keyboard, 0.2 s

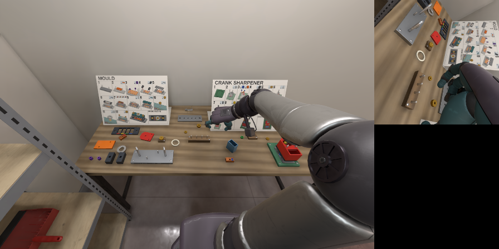R 140 466 447, 5 95 31, -99 0 17, 41, tips 15 7 121, 16 83 118, 6 43 74, -10 41 66, -22 39 59. Base. Head 0 45. Camera 1417, 0 71 71, 100 0 0

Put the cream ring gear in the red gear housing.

> a11 w20 k1 e8 x4 thumb 0 -1 2 index 0 0 1
